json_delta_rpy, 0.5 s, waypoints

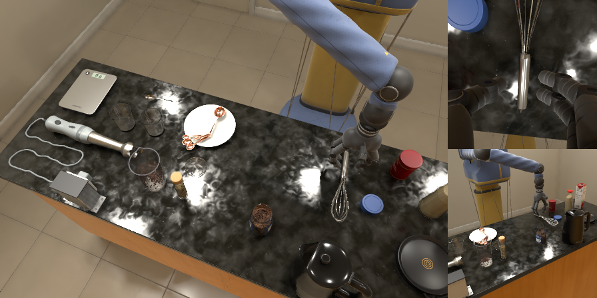R 787 112 60, 6 1 -100, 7 -100 0, 48, tips 0 -36 176, 15 34 178, -15 34 178. Camera 1410 -52 1032, -46 -22 -86, -37 93 -4

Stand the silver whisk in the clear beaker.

{"arm": {"position": {"x": -2.3, "y": -1.2, "z": -32.1}, "rotation": {"roll": -0.1, "pitch": 0.2, "yaw": -0.4}, "thumb": {"thumb_x": 0.0, "thumb_y": -0.7, "thumb_z": -0.1}, "index": {"index_x": 0.0, "index_y": 0.4, "index_z": 0.1}, "middle": {"middle_x": 0.0, "middle_y": -0.4, "middle_z": -0.2}}}
